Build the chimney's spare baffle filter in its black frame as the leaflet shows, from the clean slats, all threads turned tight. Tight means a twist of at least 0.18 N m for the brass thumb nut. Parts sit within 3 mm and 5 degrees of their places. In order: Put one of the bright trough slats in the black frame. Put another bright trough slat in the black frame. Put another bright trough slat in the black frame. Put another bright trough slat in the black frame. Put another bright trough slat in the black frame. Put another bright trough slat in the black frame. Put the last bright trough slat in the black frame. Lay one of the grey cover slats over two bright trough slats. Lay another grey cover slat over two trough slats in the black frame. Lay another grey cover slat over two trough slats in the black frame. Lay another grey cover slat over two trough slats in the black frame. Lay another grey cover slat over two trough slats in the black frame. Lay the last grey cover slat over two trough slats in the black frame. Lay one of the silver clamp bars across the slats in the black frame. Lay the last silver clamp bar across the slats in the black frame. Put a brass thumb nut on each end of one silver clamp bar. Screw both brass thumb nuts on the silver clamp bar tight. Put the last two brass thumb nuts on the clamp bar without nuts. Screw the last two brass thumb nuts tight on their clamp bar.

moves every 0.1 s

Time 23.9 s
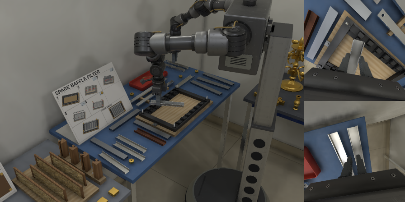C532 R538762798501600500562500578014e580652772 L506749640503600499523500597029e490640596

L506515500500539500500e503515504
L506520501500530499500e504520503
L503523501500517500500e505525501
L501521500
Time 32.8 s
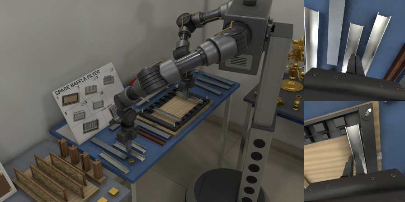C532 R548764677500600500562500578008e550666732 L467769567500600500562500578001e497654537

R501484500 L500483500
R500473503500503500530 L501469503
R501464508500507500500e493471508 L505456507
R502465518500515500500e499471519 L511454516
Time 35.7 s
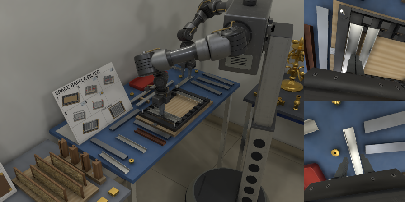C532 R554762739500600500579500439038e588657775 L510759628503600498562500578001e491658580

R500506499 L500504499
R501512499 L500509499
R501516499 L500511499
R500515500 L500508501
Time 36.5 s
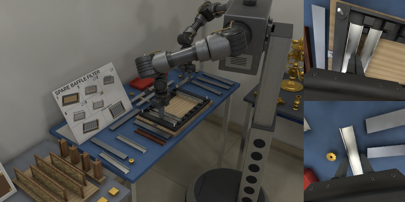C532 R554769738500600500579500439038e587661773 L509763629501600499562500578001e492661581

hold
hold
hold
R500500500500500500462
hold
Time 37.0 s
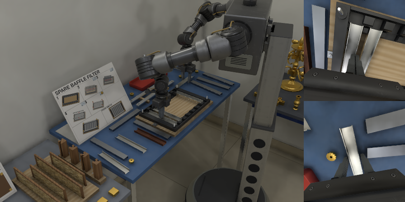C532 R554769738500600500579500439037e588661773 L509764629500600500562500578001e492661580

hold
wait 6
L500500499500500500510
L500500499500500500508
hold
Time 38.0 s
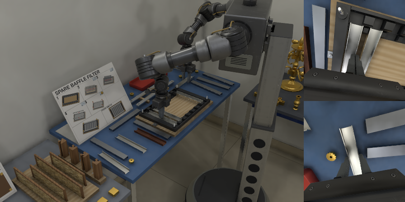C532 R554769738500600500579500439029e588661773 L509764629500600500562500578004e492661580

hold
R500498500 L500498500
R500489500 L500489500e497491501
R500477499 L500477499500500500530e494482499
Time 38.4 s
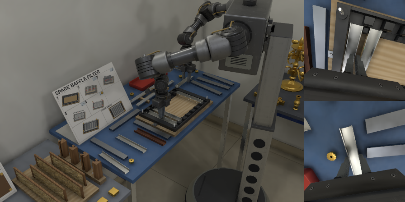C532 R554768738500600500579500439029e588661774 L509762629500600500562500578008e492660580

R499463495500499500500 L497465495e491472493
R499455489499495500500 L491461488e491470484
R496457476499487500500 L481469474
R494466461500477500500 L472483461500501500500
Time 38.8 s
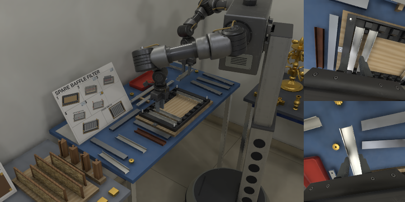C532 R554752734499600499583500445029e586652776 L506749624500600500562500578037e488650574

R491481446500466500500e457494475 L463494449
R489492437500458500500e450500466 L458499444500502499500
R490499435499454500500e449504458 L456500440
R491500437499453500500 L458500442500502500500
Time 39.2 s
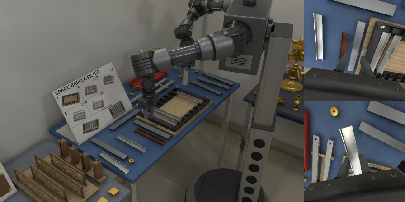C532 R549747711500600499600500495029e568651764 L490747603501600500564500577038e490644552

R492499439499452500500 L459500442
R492500438499453499500 L459499443500502501500
R491502436499456499500 L457499442e511491469
R491505436499461499500 L456500441500502500500e510491475
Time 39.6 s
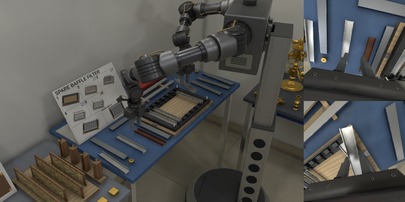C532 R546748687502600498583499556029e551653743 L473747580500600500566500575038e494641536

R492514449499471500500 L457501441500502500500e507493483
R495523464499482500500 L458501442e505497489
R498526483499492501500 L459502445500501501500e501502496
R500523495499497501500 L463507450e499510503
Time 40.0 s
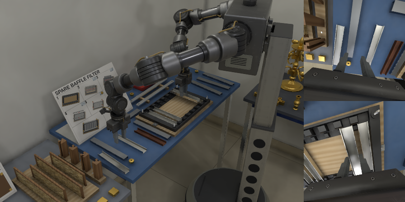C532 R543755670503600498563500578029e545659727 L456748557501600501567499574038e496640531

R500514501 L472519461499501501500
R499506501 L480530474
L491533488
L497528495
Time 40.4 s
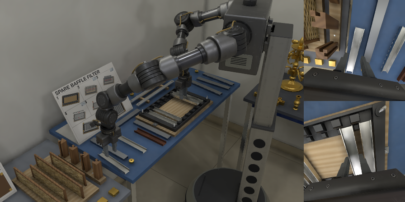C532 R543759671502600497562501578029e546662726 L447756545500600500568500573038e495649537

L500516500
L501506501
hold
hold
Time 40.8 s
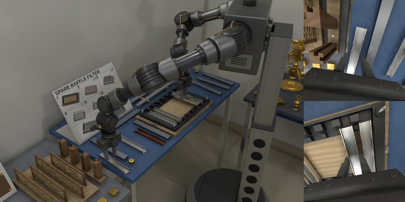C532 R543759671502600497562500578029e546662726 L447762545500600500568500573038e495652539

hold
R500505500 L501507500
R501509500 L502513500
R501511500 L502517501
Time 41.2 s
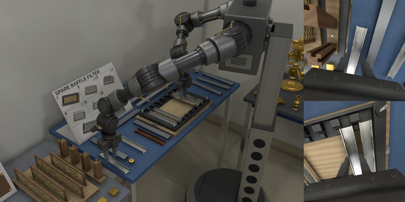C532 R543761671503600498562500578029e546663726 L447764545500600500568500573038e496654540

R500508500500500500500 L501515501
R499505501 L501511500
R497503503 L500506500
R498503502502500503500 L500502500
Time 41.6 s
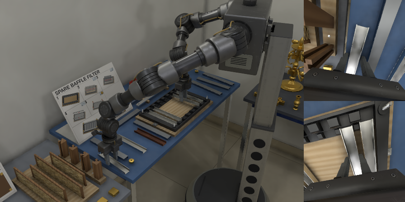C532 R543763671504600497562500578029e547665726 L447769545500600500568500573038e496658543

R499505501503500504500 L500501500
hold
hold
hold
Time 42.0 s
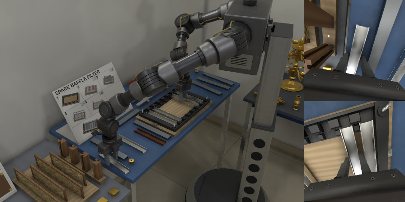C532 R543763671501600499562500578029e546665725 L447769545500600500568500573038e496658543

L500500500500500499462
hold
L500500501500500500500
hold
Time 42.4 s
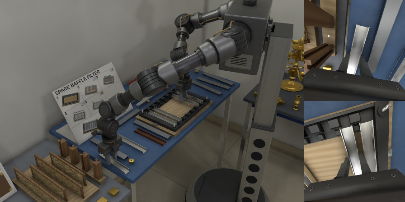C532 R543763671501600499562500578029e546665725 L448769545500600500568500573029e496659543

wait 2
R501498500500500500500
R501493500499500499500
R501489499499500498500
R502488499499500498500
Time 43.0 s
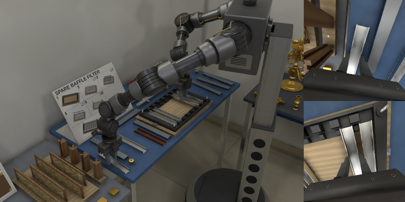C532 R543762671501600499562500578029e546664726 L447769545500600500568500573029e496658543

R501491499499500499500
hold
hold
hold
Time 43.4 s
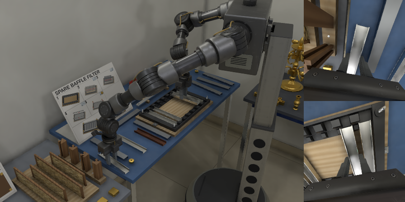C532 R543759671503600498562500578029e546662727 L447769545500600500568500573029e496658543

hold
R501500500
hold
R501501501
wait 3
R500503500501500501500
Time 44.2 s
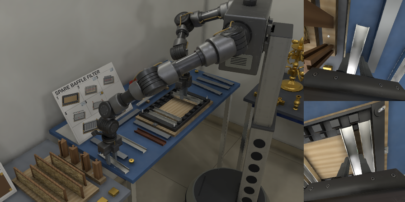C532 R544759671503600498562500578029e546663727 L447769545500600500568500573029e496658543

R500507499502501502500
R500509499
R499508500
R498505501
